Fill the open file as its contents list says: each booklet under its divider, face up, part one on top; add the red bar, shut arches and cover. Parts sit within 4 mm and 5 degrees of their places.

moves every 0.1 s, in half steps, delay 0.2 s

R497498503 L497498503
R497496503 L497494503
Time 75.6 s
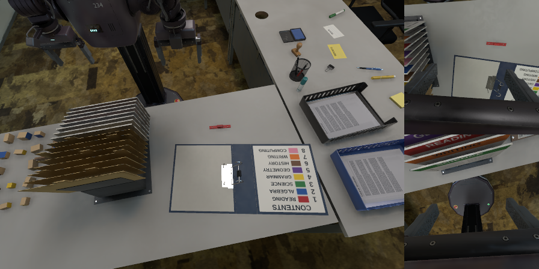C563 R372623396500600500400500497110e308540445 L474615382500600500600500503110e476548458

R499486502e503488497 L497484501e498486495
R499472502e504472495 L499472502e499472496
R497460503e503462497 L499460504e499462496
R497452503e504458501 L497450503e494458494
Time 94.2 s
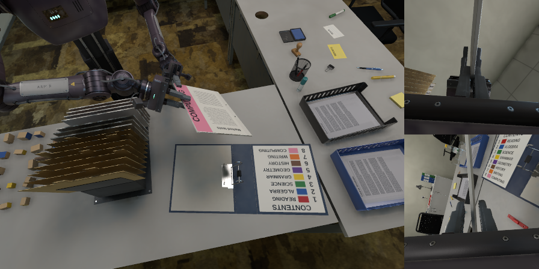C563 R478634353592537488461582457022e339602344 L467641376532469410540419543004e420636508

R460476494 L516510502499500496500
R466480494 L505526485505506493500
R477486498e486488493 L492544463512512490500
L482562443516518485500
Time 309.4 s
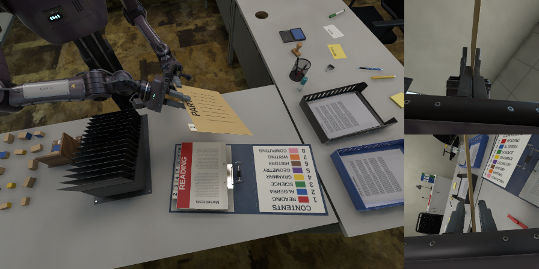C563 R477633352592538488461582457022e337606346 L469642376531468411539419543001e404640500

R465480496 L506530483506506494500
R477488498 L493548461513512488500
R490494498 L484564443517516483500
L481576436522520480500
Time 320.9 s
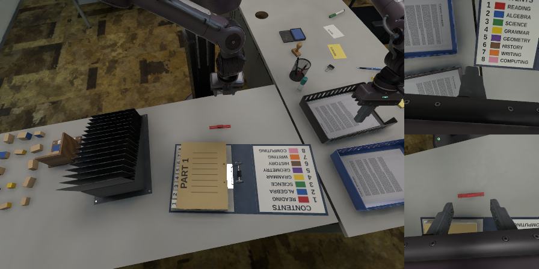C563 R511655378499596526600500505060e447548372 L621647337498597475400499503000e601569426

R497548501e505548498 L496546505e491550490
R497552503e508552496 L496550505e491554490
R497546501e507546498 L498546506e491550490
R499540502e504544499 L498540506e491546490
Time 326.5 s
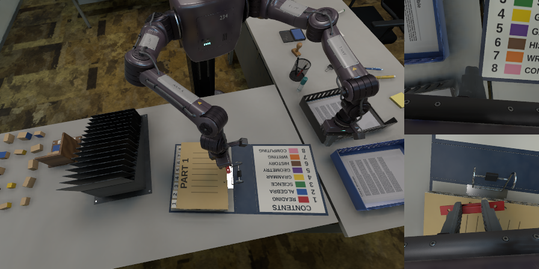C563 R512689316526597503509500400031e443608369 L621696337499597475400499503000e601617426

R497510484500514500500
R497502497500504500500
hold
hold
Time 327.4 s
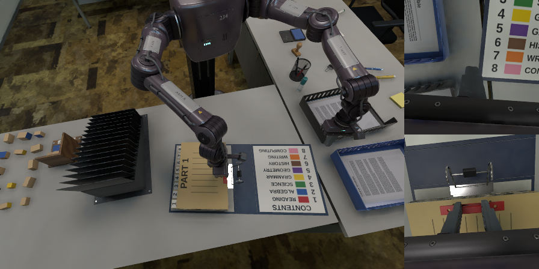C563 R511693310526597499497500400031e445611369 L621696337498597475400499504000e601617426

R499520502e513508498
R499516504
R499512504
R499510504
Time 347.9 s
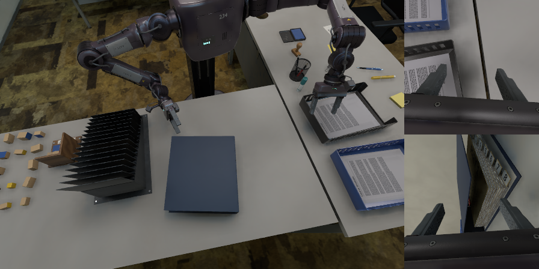C563 R459694361544519413481598512090e376630415 L617680367498587450400500503080e626618476

hold
hold
hold
hold
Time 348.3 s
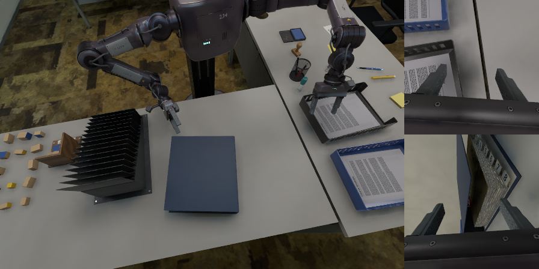C563 R459694361544519413481598512090e376630415 L617680367498587450400500503080e626618476

done
